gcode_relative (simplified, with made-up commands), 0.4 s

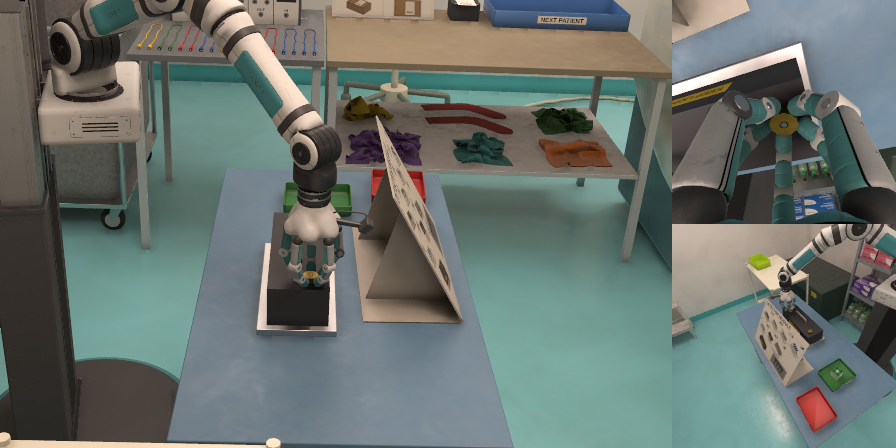R 468 -501 931, 0 0 -100, -99 -17 0, 25, tips 0 -19 147, 19 -6 147, 13 17 147, -13 17 147, -20 -7 147. Base. Camera 204 -1991 1802, 18 87 -45, 98 -18 4

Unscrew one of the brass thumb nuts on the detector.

G91 G1 X0.3 Y0.3 Z-0.5 A0.0 B-0.3 C27.7 S6.6
M100 (thumb) 0.0 12.1 -10.0
M100 (index) -16.5 4.9 -14.5
M100 (middle) -10.8 -15.1 -15.5
M100 (ring) 10.8 -15.1 -15.4
M100 (little) 17.0 6.2 -15.0
